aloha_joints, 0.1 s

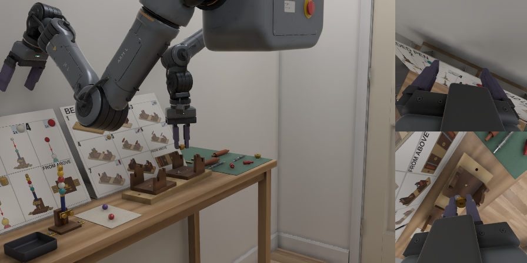R joints 84 30 -117 107 -62 -14 -155, 390 -145 116, 0 0 -100, -65 -76 0, 23. L joints 29 13 -11 104 6 -104 16, 614 291 344, 48 21 -85, 26 -96 -9, 94. Torso joints 626. Base. Camera -584 1007 464, 61 -77 -20, -79 -61 -2
[0.509, 0.234, -0.188, 1.821, 0.100, -1.814, 0.281, 1.00, 1.459, 0.522, -2.049, 1.865, -1.081, -0.243, -2.703, 0.24, 0.626, 0.000, 0.000, 0.000]

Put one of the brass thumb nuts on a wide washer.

[0.509, 0.234, -0.188, 1.821, 0.100, -1.814, 0.281, 1.00, 1.409, 0.432, -2.062, 1.817, -1.059, -0.274, -2.737, 0.00, 0.626, 0.000, 0.000, 0.000]
